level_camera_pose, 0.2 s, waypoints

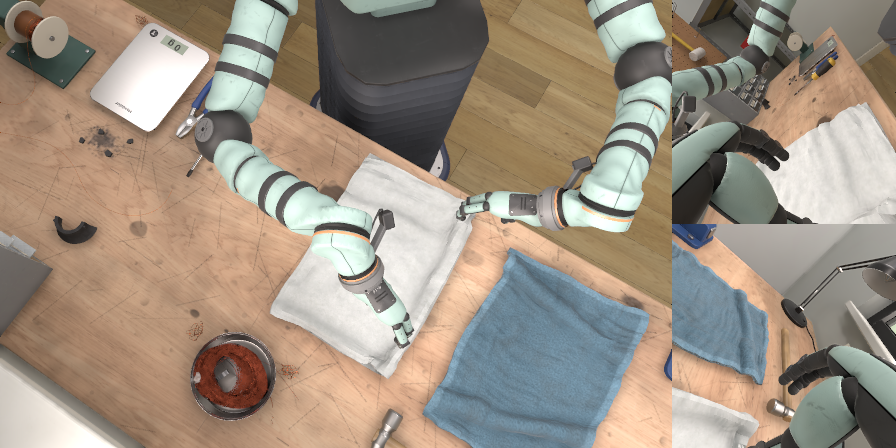R 81 877 110, 5 99 -9, 56 -11 -82, 62, tips 13 2 105, 18 77 106, 3 77 106. L 246 877 277, -20 98 3, 97 20 -12, 63, tips 12 -1 105, 18 -76 105, 3 -77 105. Camera 1040, 0 96 29, 100 0 0
R520719277505599491556489418062t500500500i500500500m500500500 L562719319480598503597520488063t500500500i500500500m500500500

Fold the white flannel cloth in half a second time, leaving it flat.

R518722283504600492545491411062 L559722317482598502598518503063t500500499m500500501
